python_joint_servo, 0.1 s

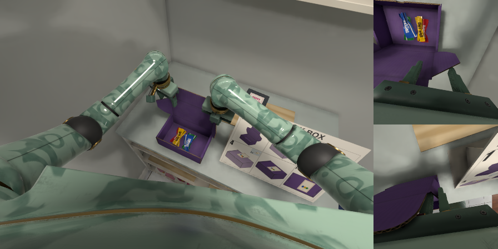R joints 41 13 -59 88 74 -120 117, 431 -60 203, 12 -4 -99, -33 -94 -1, 13. L joints 38 15 -38 78 69 -113 41, 506 152 207, 12 -6 -99, 47 88 0, 63. Torso joints 572. Base. Head 8 60. Camera 82 9 753, 50 7 -86, 14 -99 0
right.servo_j([0.711, 0.218, -1.038, 1.538, 1.292, -2.094, 2.039])
right.gripper.move(0.013)
left.servo_j([0.663, 0.258, -0.655, 1.354, 1.210, -1.979, 0.723])
left.gripper.move(0.063)
torso.move(0.572)
base.move(0.000, 0.000, 0.000)
head.move(0.141, 1.044)

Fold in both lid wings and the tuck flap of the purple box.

right.servo_j([0.684, 0.189, -1.078, 1.566, 1.191, -2.113, 2.206])
right.gripper.move(0.011)
left.servo_j([0.634, 0.238, -0.657, 1.395, 1.163, -1.993, 0.900])
left.gripper.move(0.062)
head.move(0.139, 1.043)
